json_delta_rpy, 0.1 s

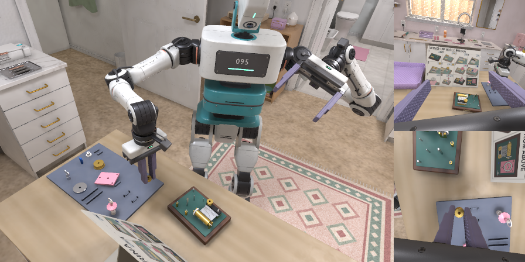R 537 -294 911, 0 0 -100, 73 -69 0, 20. L 450 132 1192, 72 -63 -30, -56 -78 29, 128. Base. Camera 1086 -131 1562, -78 -2 -62, -7 100 6

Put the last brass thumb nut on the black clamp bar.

{"right": {"position": {"x": 6.9, "y": 22.1, "z": -0.6}, "rotation": {"roll": 0.4, "pitch": 0.0, "yaw": 3.2}, "grip": 0.11}}
